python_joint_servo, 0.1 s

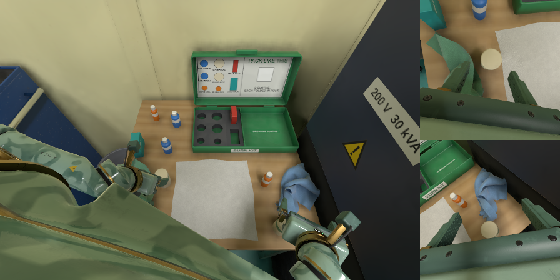R joints -15 13 -38 135 -5 -88 64, 336 -121 158, 74 -1 -67, -1 -100 0, 110. L joints 5 77 -66 142 19 -79 116, 243 313 107, 47 7 -88, 14 -99 0, 71. Torso joints 415. Base. Head 29 54. Camera 105 35 662, 51 28 -81, 48 -88 0
right.servo_j([-0.257, 0.235, -0.666, 2.353, -0.095, -1.538, 1.125])
right.gripper.move(0.110)
left.servo_j([0.087, 1.351, -1.144, 2.472, 0.325, -1.384, 2.030])
left.gripper.move(0.071)
torso.move(0.415)
base.move(0.000, 0.000, 0.000)
head.move(0.501, 0.949)

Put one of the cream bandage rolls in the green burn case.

left.servo_j([0.093, 1.334, -1.142, 2.443, 0.325, -1.366, 2.014])
head.move(0.498, 0.949)
